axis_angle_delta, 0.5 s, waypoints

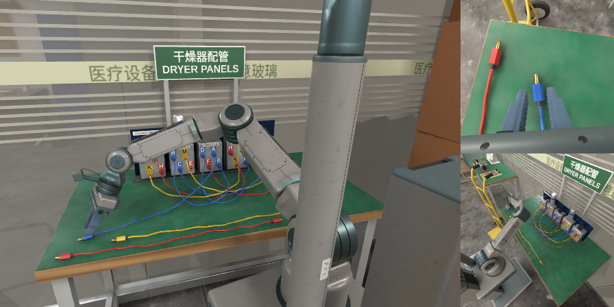R 487 470 36, -6 50 -86, 99 12 0, 24. Camera -305 373 535, 85 -38 -36, -41 -91 1

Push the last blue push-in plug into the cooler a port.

position: 0.1 0.3 -2.0; rotation: 0.00 0.00 1.00 3.0
